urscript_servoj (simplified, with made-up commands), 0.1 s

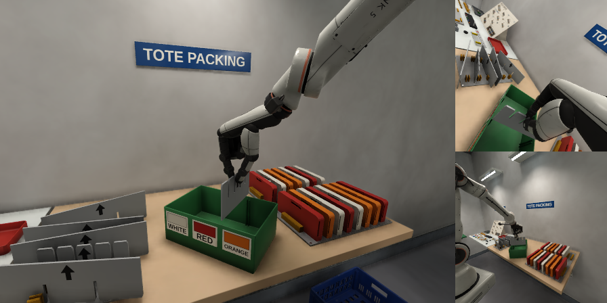R joints 6 6 123 47 18 -73, 625 3 195, 10 -3 -99, 96 27 9, 0, tips 22 56 176, 25 75 178, 9 64 89, -15 61 79, -31 60 72. Torso joints 542. Base. Camera 220 375 395, 74 -63 -24, -64 -77 2
servoj([0.1071, 0.1022, 2.1546, 0.8149, 0.3069, -1.2699])
rq_move(255)
set_thumb([0.022, 0.056, 0.176])
set_index([0.025, 0.075, 0.178])
set_middle([0.009, 0.064, 0.089])
set_ring([-0.015, 0.061, 0.079])
set_little([-0.031, 0.060, 0.072])
set_torso([0.542])
set_base([0.000, 0.000, 0.0000])

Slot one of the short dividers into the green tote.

servoj([0.0975, 0.0995, 2.1679, 0.8327, 0.2796, -1.2672])
set_thumb([0.024, 0.070, 0.171])
set_index([0.026, 0.060, 0.172])
set_ring([-0.015, 0.062, 0.079])
set_little([-0.030, 0.059, 0.073])
